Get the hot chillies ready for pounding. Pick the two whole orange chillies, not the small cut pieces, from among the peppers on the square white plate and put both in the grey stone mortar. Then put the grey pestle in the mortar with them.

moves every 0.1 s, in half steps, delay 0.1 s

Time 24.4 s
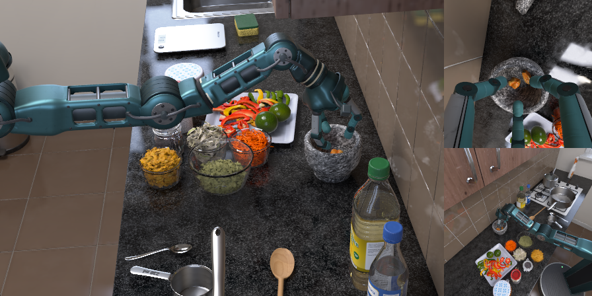C535 R549730581520598505403519516044t500470653i526515653m473516652e458699572

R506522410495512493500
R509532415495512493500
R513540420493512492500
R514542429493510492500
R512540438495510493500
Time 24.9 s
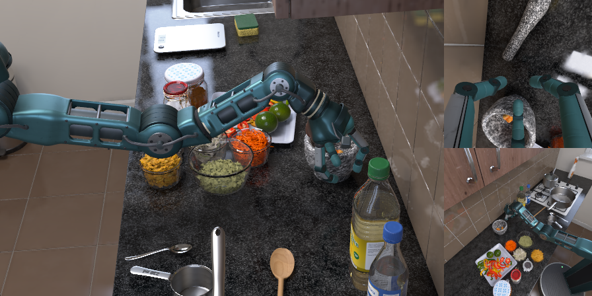C535 R551738555528596496408528526043t500470653i526515653m474515652e456711560

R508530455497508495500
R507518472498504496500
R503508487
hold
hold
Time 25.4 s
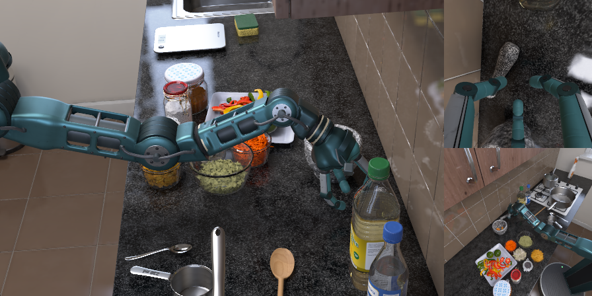C535 R553743546530595493410531530043t500470653i526515653m474515652e456713557

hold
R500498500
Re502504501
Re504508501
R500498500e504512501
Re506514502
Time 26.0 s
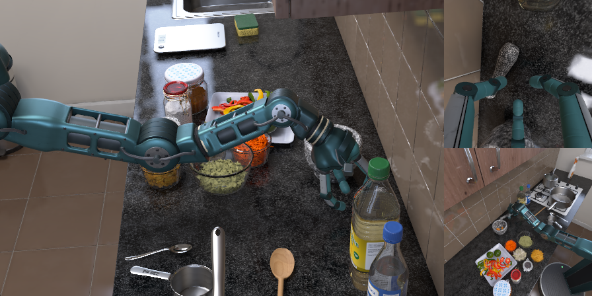C535 R553743546530595493410531530043t500470653i526515653m474515652e456714557

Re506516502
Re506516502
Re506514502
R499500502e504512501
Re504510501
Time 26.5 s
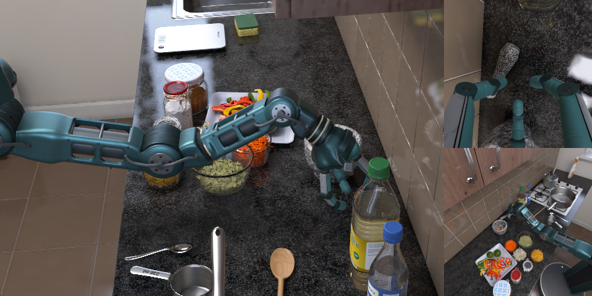C535 R553743546531595493410531530043t500470653i526515653m474515652e458719557

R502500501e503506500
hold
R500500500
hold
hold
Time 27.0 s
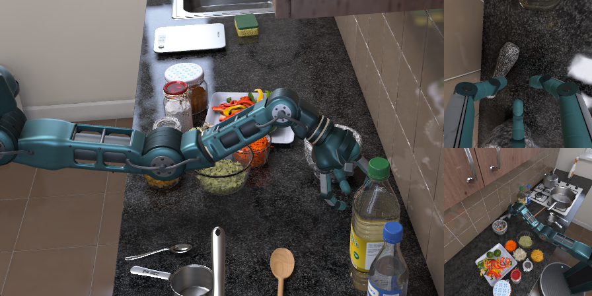C535 R553743546530595493410531530043t500470653i526515653m474515652e458719557

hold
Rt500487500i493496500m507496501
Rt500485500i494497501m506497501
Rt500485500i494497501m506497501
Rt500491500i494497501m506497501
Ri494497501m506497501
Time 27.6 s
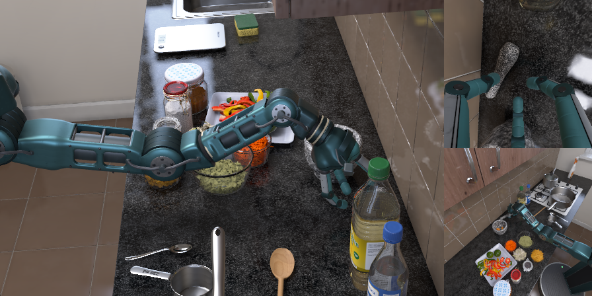C535 R553743546530595493410531530044t500457653i521512653m479512653e458719557

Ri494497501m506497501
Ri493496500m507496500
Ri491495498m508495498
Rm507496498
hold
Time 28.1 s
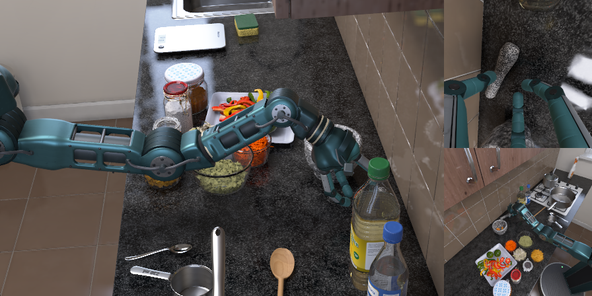C535 R553743546530595493410531530034t500452653i512507654m488507654e458719557

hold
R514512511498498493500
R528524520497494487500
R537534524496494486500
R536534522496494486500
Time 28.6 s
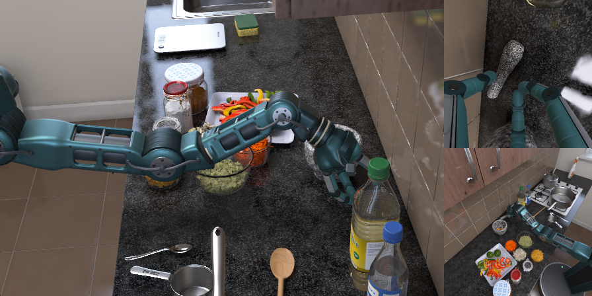C535 R557746549536593493411536527028t500452653i508505653m492505653e458721559

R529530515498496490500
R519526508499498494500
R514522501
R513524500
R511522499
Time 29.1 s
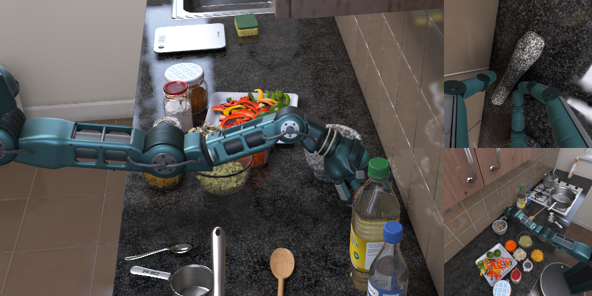C535 R563754552541591492412542524028t500452653i508505653m492505653e459718560

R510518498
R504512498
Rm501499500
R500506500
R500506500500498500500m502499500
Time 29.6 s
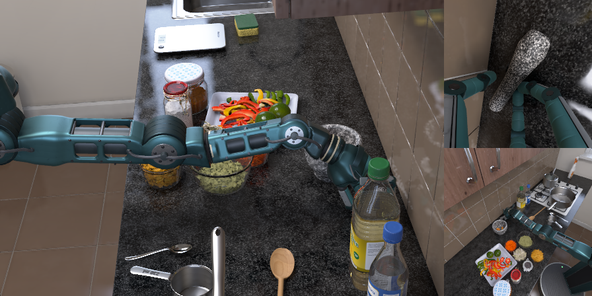C535 R564756551542590492413542524027t500452653i507504652m492504652e459714560

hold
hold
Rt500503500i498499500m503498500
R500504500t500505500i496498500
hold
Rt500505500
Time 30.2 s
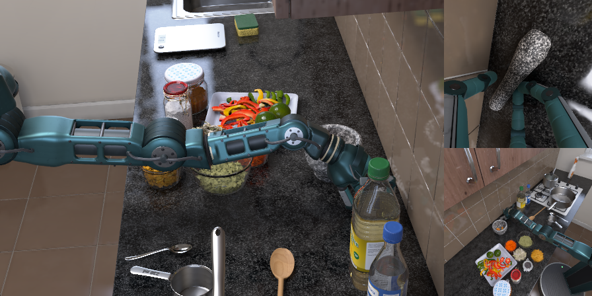C535 R564756551542590492413543524024t500454653i507504653m494504653e459715560

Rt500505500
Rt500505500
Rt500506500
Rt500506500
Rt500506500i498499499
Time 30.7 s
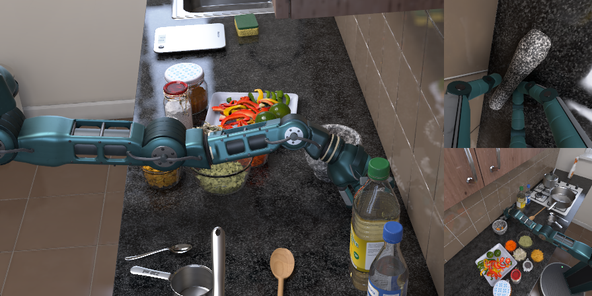C535 R564756551542590492413543524019t500462653i507504654m493504654e459715560

R500506500t500505498i491495495m509495495
Rt500513495i481489487m519489487
Rt500522491i472484477m528484477
Rt500523491i471483475m529483475
hold
Rm529483476
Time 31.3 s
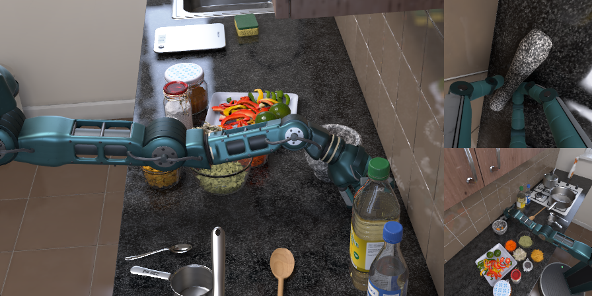C535 R565756551542590492413543524014t500466651i505503653m495503653e459715560

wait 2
R497494500
R492482501
R490472502
R489464504i471483476
R485456506503500500500
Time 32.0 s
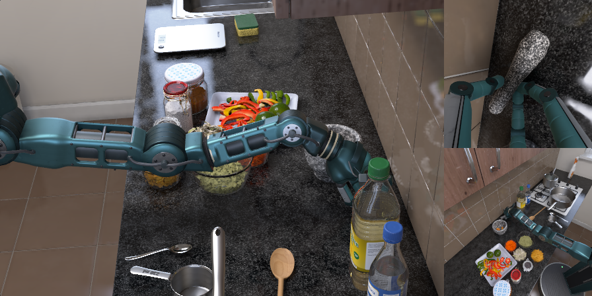C535 R563753552542591493412542524014t500467651i505503653m495503653e458719560

R480444509506498499500
R476436511507496501500
R473432514509496502500
R473430517509496502500
R475430521512496502500
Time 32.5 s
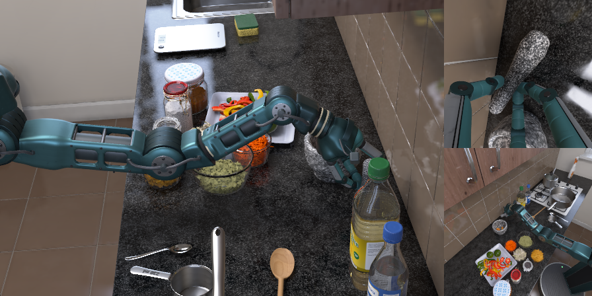C535 R558739555541591499412540524014t500467651i505503653m495503653e458721560

R479432529516494503500
R486434537520490504500
R492440548526488506500
R499446556530488504500
R503452564533486504500
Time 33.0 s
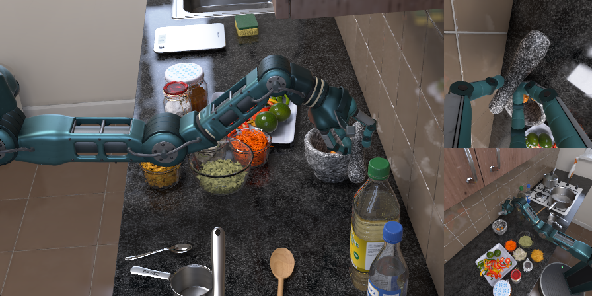C535 R554723565537591519408533524014t500467651i505503653m495503653e459712559

R503460567535486505500
R500468567535486505500
R494478567535486505500
R490488566533486504500
R486494566532486505500
